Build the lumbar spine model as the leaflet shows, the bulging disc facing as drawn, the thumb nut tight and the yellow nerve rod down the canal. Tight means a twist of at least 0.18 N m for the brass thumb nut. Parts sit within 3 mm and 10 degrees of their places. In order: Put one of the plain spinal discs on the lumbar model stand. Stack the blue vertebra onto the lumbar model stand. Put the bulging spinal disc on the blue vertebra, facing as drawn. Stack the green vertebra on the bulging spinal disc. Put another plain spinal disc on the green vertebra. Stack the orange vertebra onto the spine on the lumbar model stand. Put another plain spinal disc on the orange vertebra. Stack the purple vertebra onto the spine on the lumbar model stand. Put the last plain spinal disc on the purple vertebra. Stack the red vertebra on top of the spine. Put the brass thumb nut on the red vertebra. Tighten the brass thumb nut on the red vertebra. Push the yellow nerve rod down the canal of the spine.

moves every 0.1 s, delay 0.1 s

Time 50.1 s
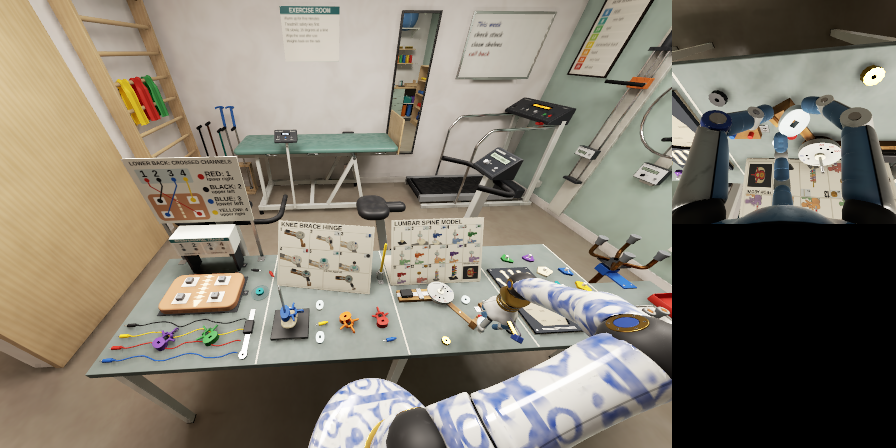C537 R628687354509599513421500561040t500478644i530513646m473510645e600572285

R442476500509522501500e458452507
R442477501510522502500e452455509
R442478501509522503500e449461509
R443478501508522505500
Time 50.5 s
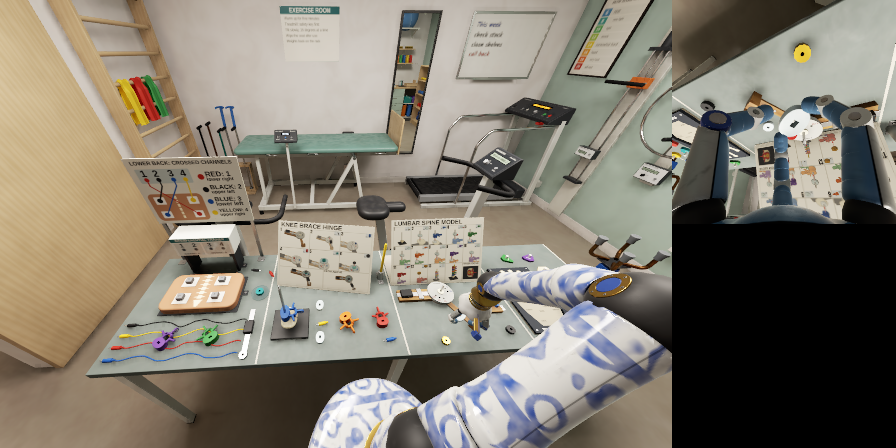C537 R605677355516596523444489582040t500478644i530513646m473510645e580553288

R443479501507522507500
R443481501506521509500
R442483502505521511500
R443483503504521512500
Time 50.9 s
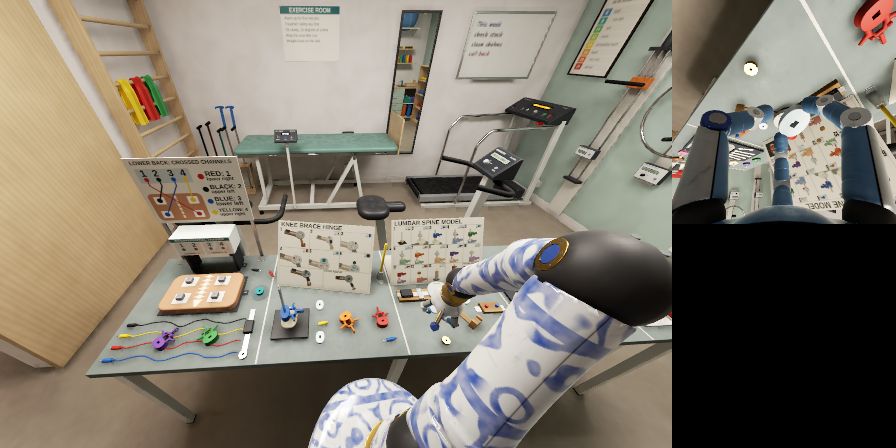C537 R581668356515595528473476593040t500478644i530513646m473510645e560543289

R443483503503521512500
R442484502502521513500
R442484503502520513500
R443484503502520513500
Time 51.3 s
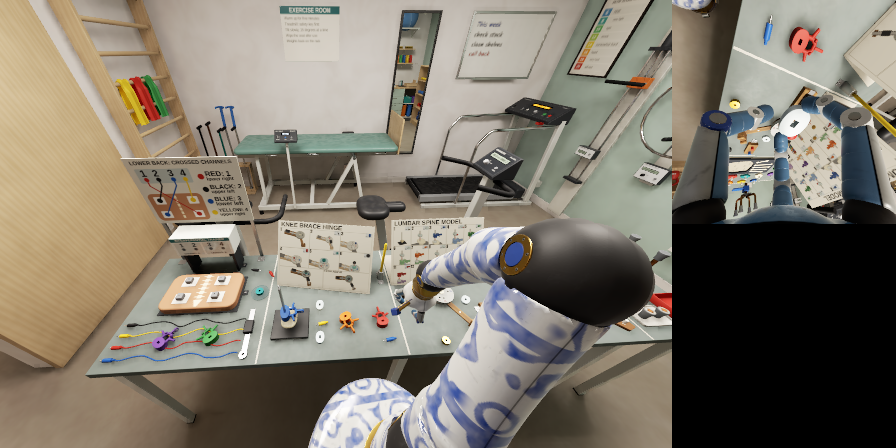C537 R557661357508595530507470595040t500478644i530513646m473510645e548538285

R443483504502521513500
R442484504501521514500
R441484504500520514500
R441484504499520513500
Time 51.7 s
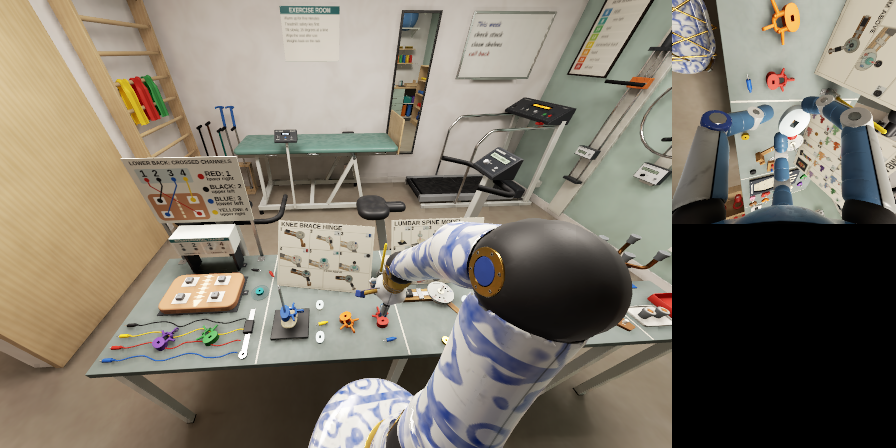C537 R533654358500595531540472587040t500478644i530513646m473510645e538536281

R441485504498521511500
R440486504496521510500e496501511
R439487505494521508500e500504520
R439489505492521506500
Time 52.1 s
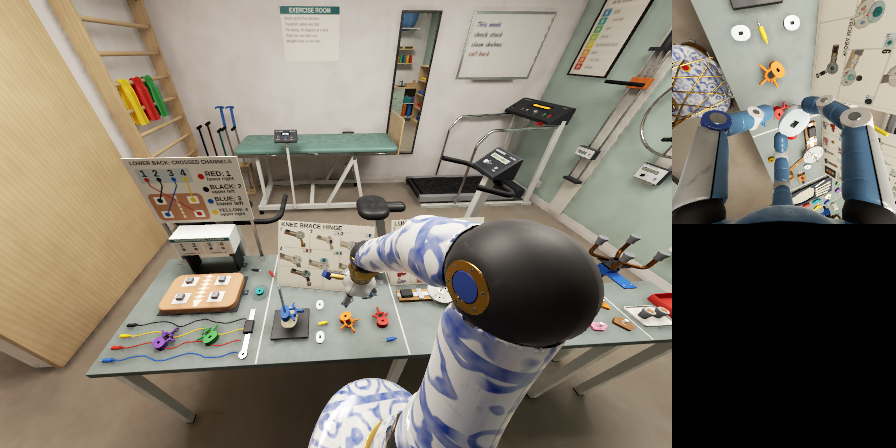C537 R511648359496596529565480574040t500478644i530513646m473510645e535536282

R438490504491522505500
R439490504491523503500
R439490504491523502500
R439491504491522501500
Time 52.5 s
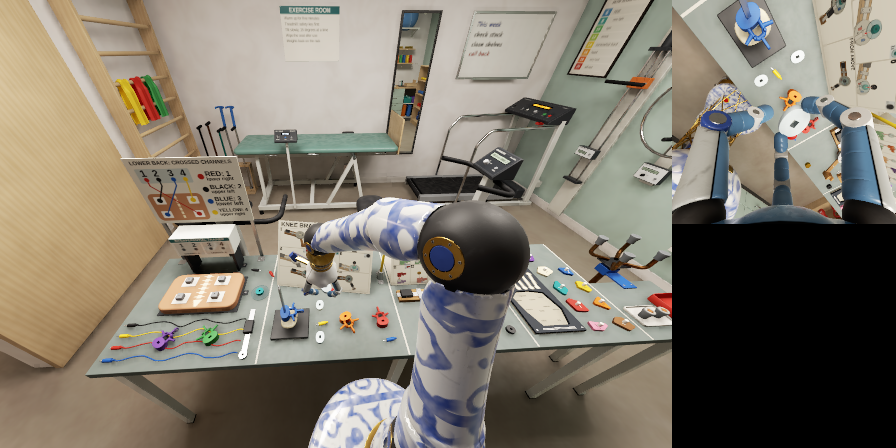C537 R486644361499598518586492551040t500478644i530513646m473510645e532540295

R441491503491522500500
R445491503492521500500
R455493502494517500500e474521526
R468496502496512500500
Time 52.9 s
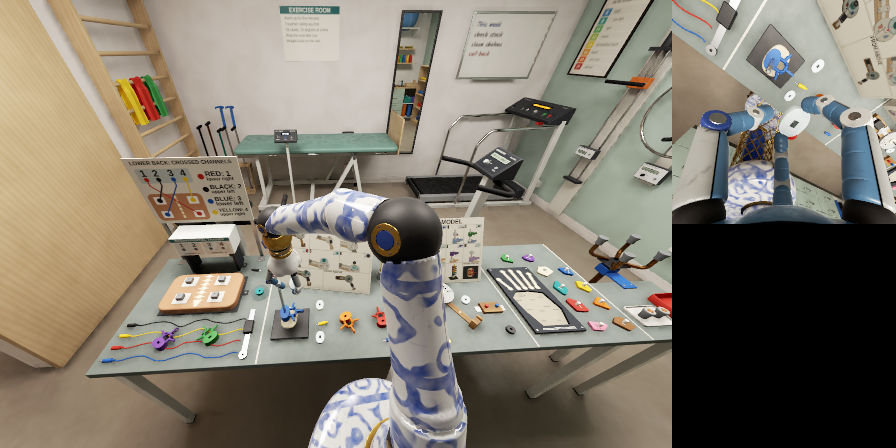C537 R462640362503600505598496522040t500478644i530513646m473510645e520548310

R483497501498506500500
hold
hold
hold
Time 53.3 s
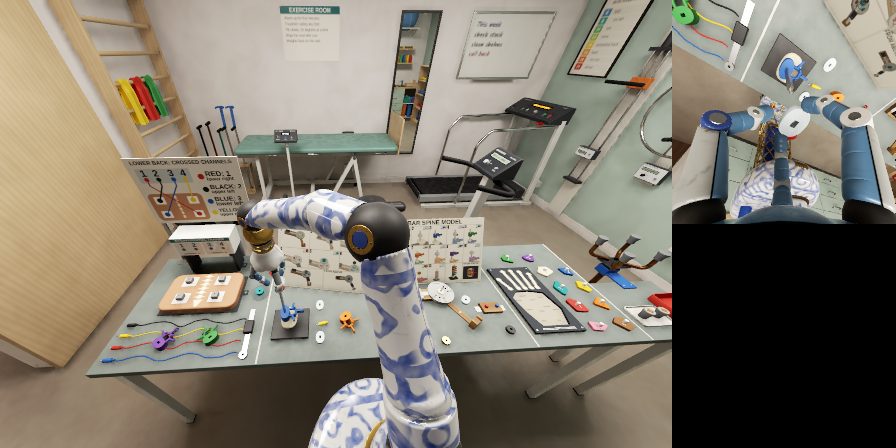C537 R453639362504600500599496511040t500478644i530513646m473510645e514553316

R500500500
hold
hold
R495507507500502498500
R491514513500503497500
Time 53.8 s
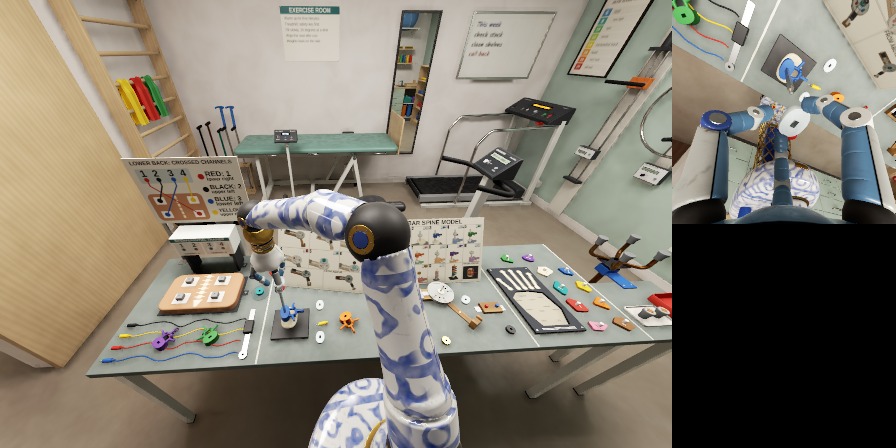C537 R453639362504600501599496511040t500478644i530513646m473510645e513554317

R490516512500502497500
R495512506
R498508502
R500507501501501500500
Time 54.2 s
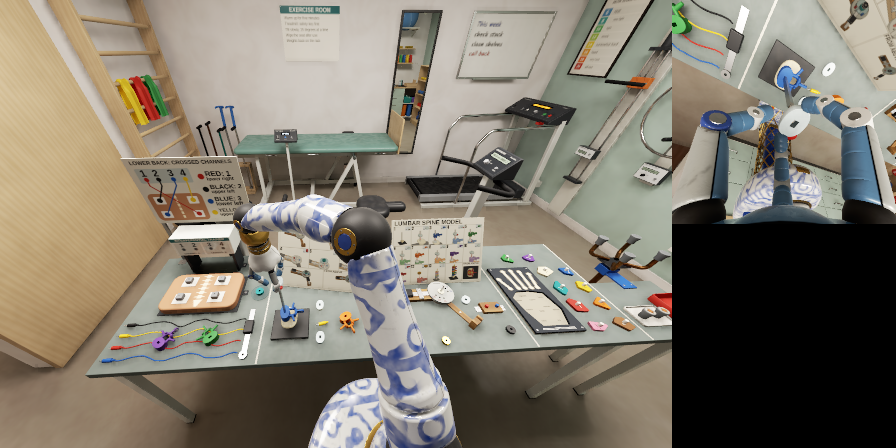C537 R450645366508600500599492508040t500478644i530513646m473510645e509559320

R500507500
R500506499500500500500
R500505500
R500505501
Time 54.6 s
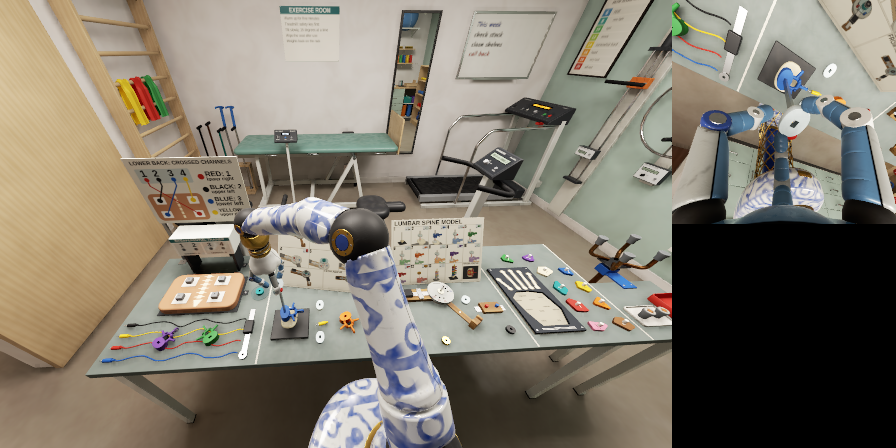C537 R450648366508600500599492507040t500478644i530513646m473510645e508560321

R500503500
hold
hold
R501500500
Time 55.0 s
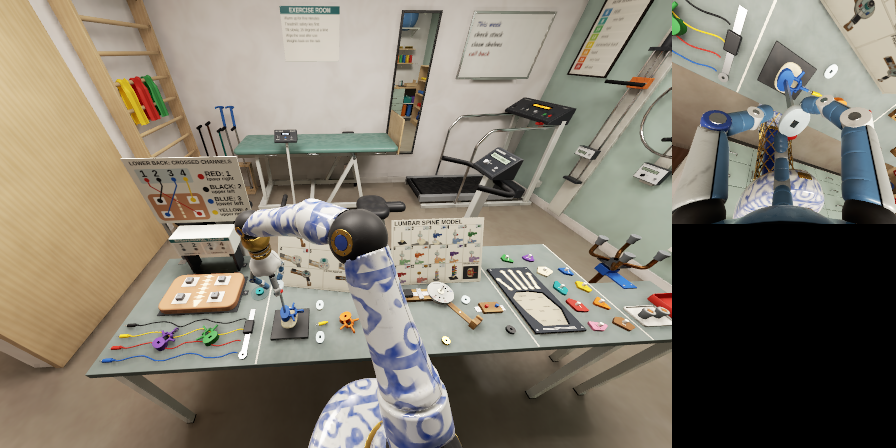C537 R450649366508600501599492507040t500478644i530513646m473510645e508560321

hold
hold
R500504500t500499500i489498497m510499497
R500509500t500498501i491499498m509500498
R500513500t500498501i492500498m508500498
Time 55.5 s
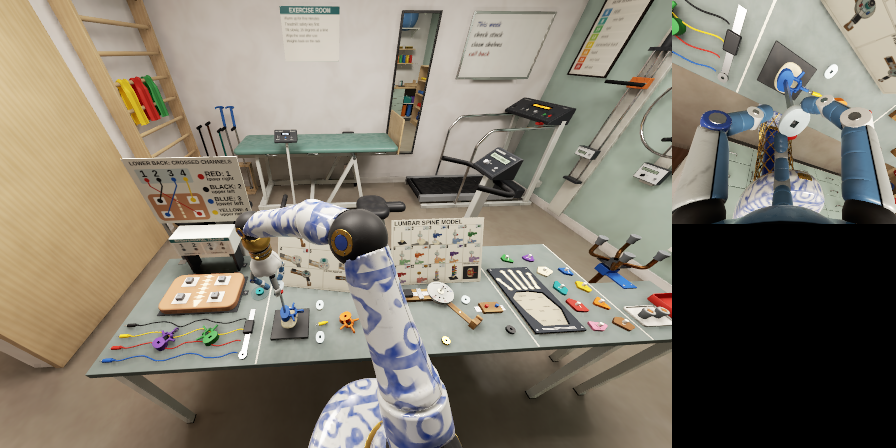C537 R450651366508600500599492507041t500477644i530513646m473511645e508560321

R500513500500500499500t500498501m507501499
R499514500501500495500i493500499
R499516500501500491500t500498500m506501499
R498518500501500489500
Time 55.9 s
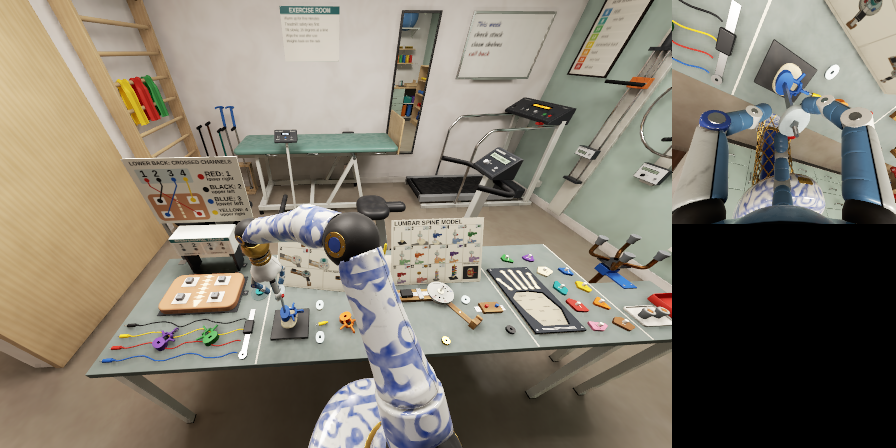C537 R450657366514599501599486507043t500475645i531514646m473511646e503564323

R499519500501500488500i493500499
R499519500501500488500m506501499
R498520499501500489500i494500499e479522505
R499526500501500493500e485521507
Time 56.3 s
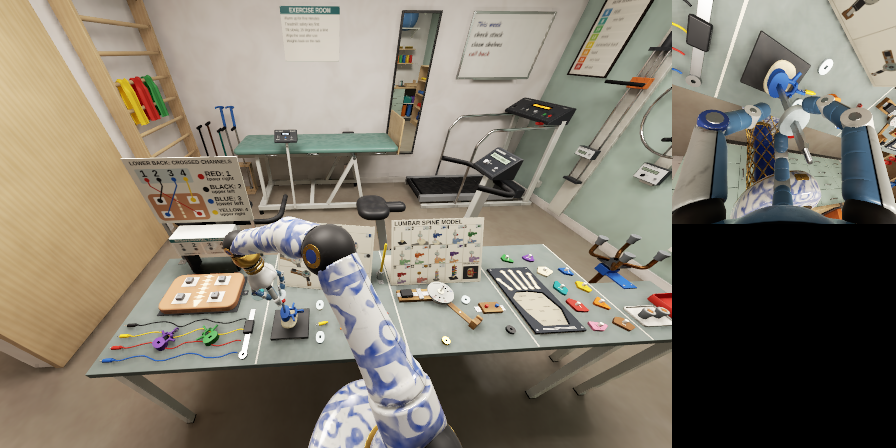C537 R449665366531595502595469507043t500474645i531514646m473511646e494573325

R500533500501500497500e489519507
R500536500e491518506
R500535500e493518507
R500528500
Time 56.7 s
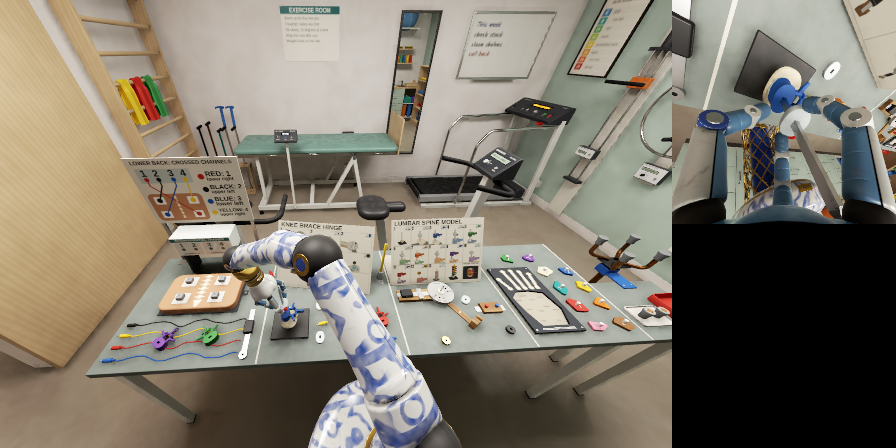C537 R449679366534594502594466507044t500474645i531514646m473512646e490581328

R500520500
R501513500
R501509500
hold
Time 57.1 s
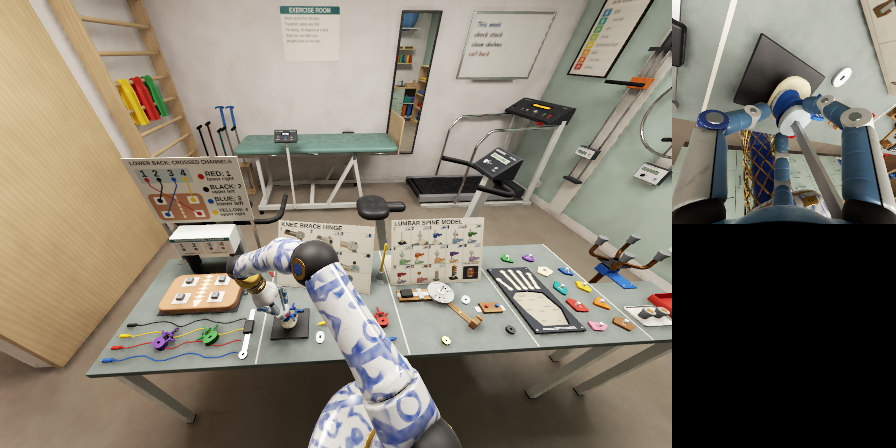C537 R449686366534594503594466507044t500474645i531514646m473512646e488584329

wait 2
Rt500498501i494500499m505501499
Rt500494501i498502499m500503499
Rt500489501i502505500m495507500
Rt500488501i504505500m493507500
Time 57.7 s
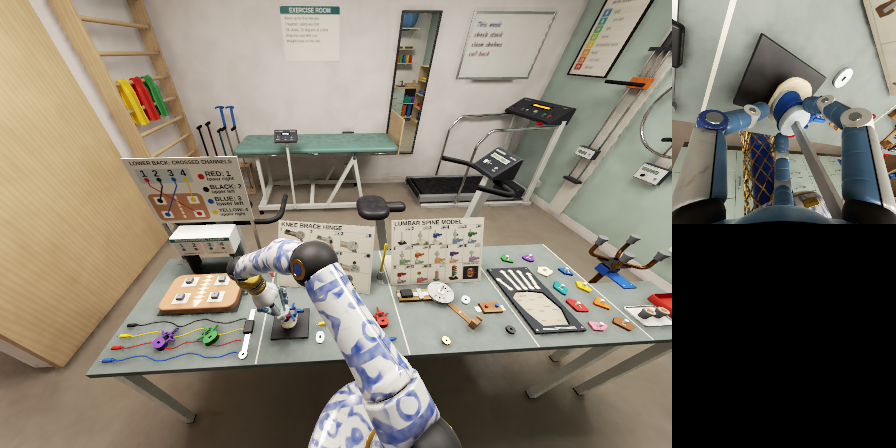C537 R449686366534594503594466507048t500470646i531515646m472513646e488584329

Ri504505501m493507501
R500500500i503502500m496503500
Rt500499500i501501500m498501500
hold
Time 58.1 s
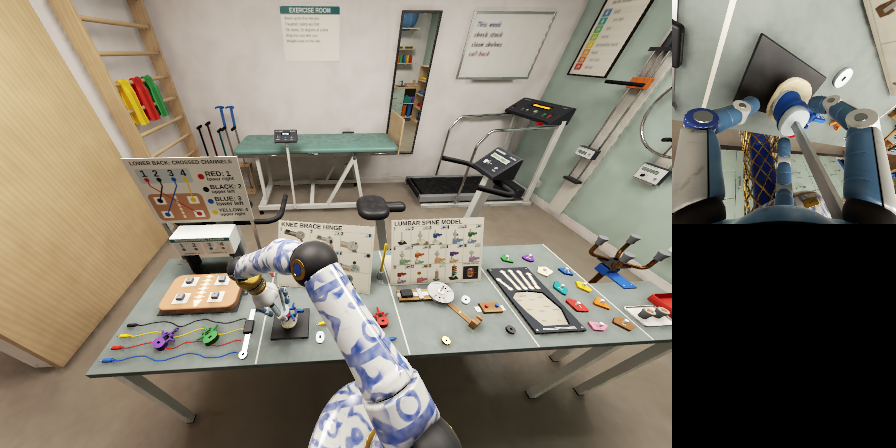C537 R449686366534594503594466507064t500460647i535520647m465520646e488584329

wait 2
R496490500
R491479499
R482471498
R475470498500499501500t500497500i502501500m498502500
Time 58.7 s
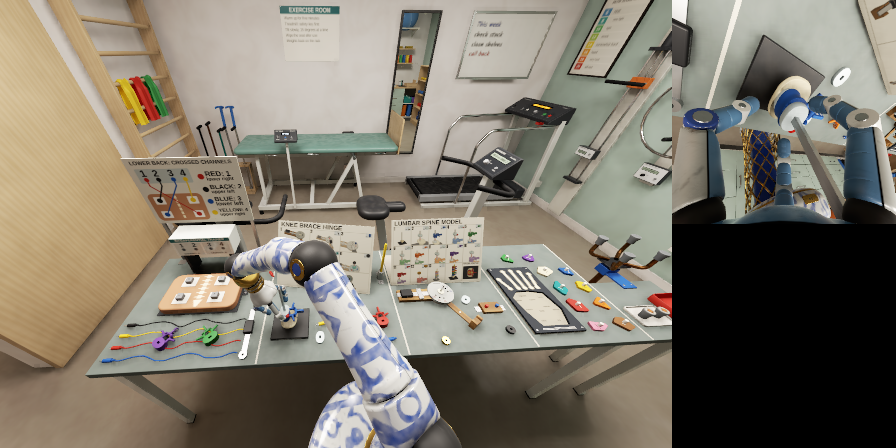C537 R447682366533594503594467507064t500460646i535520647m465520646e488583328

R476470498502499506500t500495500i504502500m496503500
R483470498505499511500
R493473498506499515500i503502500e525466494
R499478498506499516500
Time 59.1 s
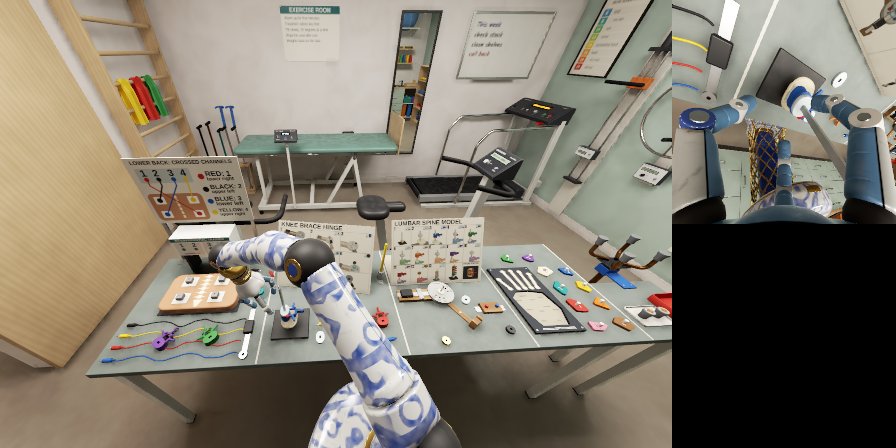C537 R438668366523597508597477507072t500456646i538522647m462522646e491574324

R502482499506499516500
R502482499506499516500
R502482499506499515500
R502482499505499515500
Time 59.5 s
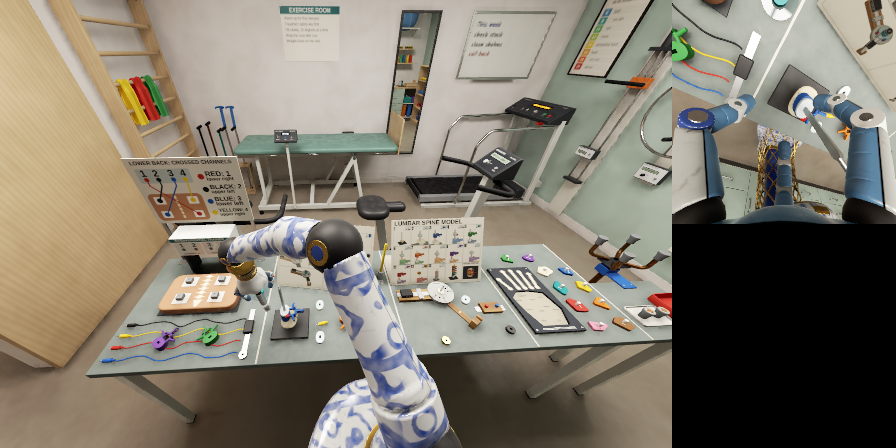C537 R437661366500599517600498507074t500455646i539523646m461523646e502560319

R502483498505499515500
R503484499505499514500
R502487499505499512500
R501491499503499509500
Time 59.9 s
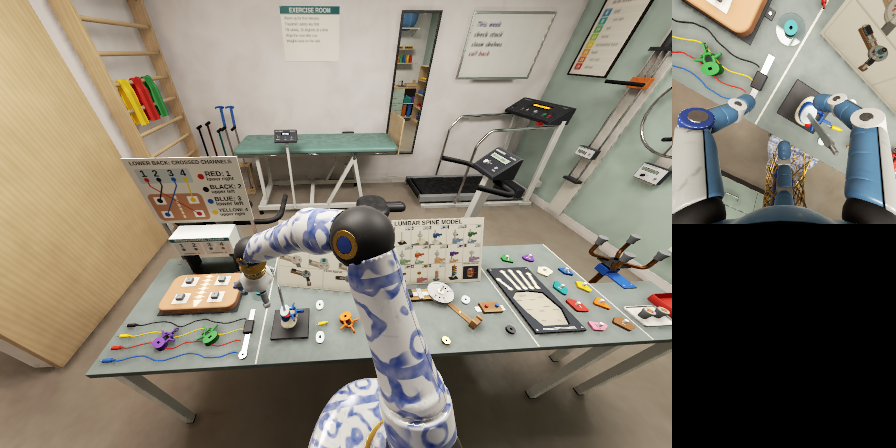C537 R437655365482595524598516509074t500455646i539523646m461523646e510554314

R501495500
hold
R500500500500500500500
hold
